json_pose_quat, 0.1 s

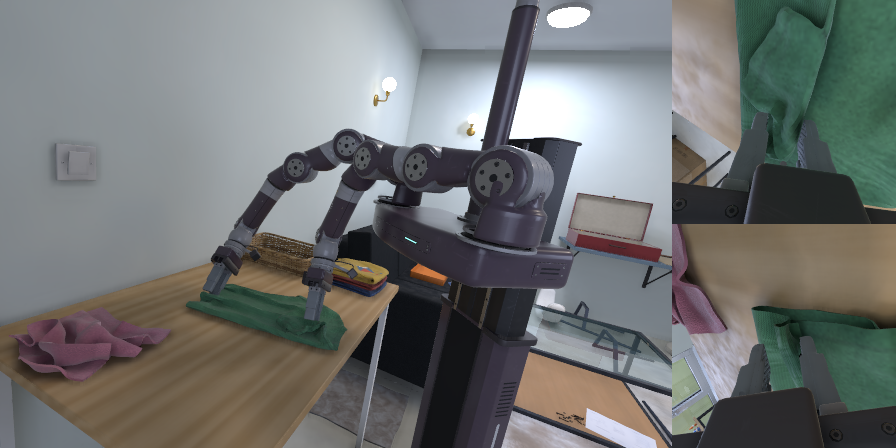R 539 -309 41, 38 56 -73, -41 -61 -68, 30. L 272 -148 44, 19 44 -88, -54 -70 -47, 30. Base. Camera 495 627 463, -30 -93 -19, -95 28 14
{"right": {"position": [0.539, -0.309, 0.041], "rotation": [0.350, -0.890, 0.274, -0.106], "gripper": 0.030}, "left": {"position": [0.272, -0.148, 0.044], "rotation": [0.245, -0.923, 0.297, -0.025], "gripper": 0.030}, "base": [0.000, 0.000, 0.000]}

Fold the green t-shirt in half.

{"right": {"position": [0.528, -0.324, 0.060], "rotation": [0.312, -0.904, 0.278, -0.093]}, "left": {"position": [0.266, -0.156, 0.063], "rotation": [0.209, -0.932, 0.295, -0.020]}}
